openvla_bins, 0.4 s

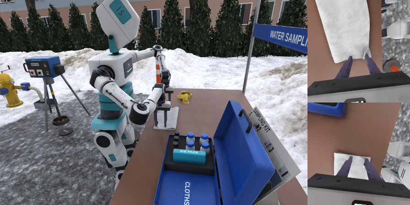R 47 148 1205, 5 91 42, -98 -4 20, 50. L 97 26 1470, 5 91 42, -98 -4 20, 50. Base. Camera 667, -5 -91 -42

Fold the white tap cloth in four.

116 104 121 128 129 126 100 116 113 125 128 128 128 100 128 128 128
